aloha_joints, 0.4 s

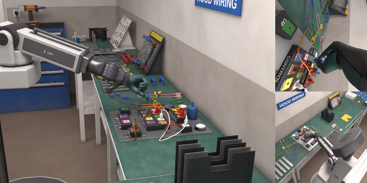R joints 22 73 8 63 -41 -145, 659 -125 113, 71 -30 -64, 40 92 1, 0, tips 16 39 121, 19 61 122, 7 33 70, -8 29 64, -17 31 57. Torso joints 698. Base. Camera 371 -1678 678, 15 93 -33, 99 -15 0
[0.376, 1.266, 0.008, 1.103, -0.715, -2.523, 0.00, 0.016, 0.039, 0.121, 0.019, 0.061, 0.122, 0.007, 0.033, 0.070, -0.008, 0.029, 0.064, -0.017, 0.031, 0.057, 0.698, 0.000, 0.000, 0.000]

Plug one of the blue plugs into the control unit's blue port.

[0.400, 1.198, 0.003, 1.169, -0.708, -2.624, 0.00, 0.020, 0.053, 0.115, 0.018, 0.047, 0.118, 0.007, 0.033, 0.070, -0.009, 0.029, 0.063, -0.017, 0.031, 0.058, 0.698, 0.000, 0.000, 0.000]
